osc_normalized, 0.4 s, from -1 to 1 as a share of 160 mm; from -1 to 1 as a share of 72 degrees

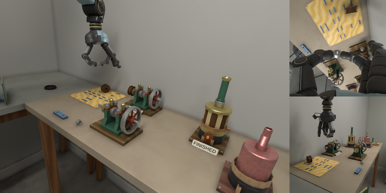R 779 99 1069, 1 -9 -100, 78 -62 7, 17, tips 0 -23 158, 30 94 176, 0 17 159, -30 99 175. Base. Camera 68 -464 1253, 87 35 -36, 40 -91 9

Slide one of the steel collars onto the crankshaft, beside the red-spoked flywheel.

[-0.271, -0.522, 0.002, 0.043, -0.030, -0.407, 0.97, 0.000, 0.000, 0.000, 0.000, 0.000, 0.000, 0.000, 0.000, 0.000, 0.000, 0.000, 0.000, 0.000, 0.000, 0.000]
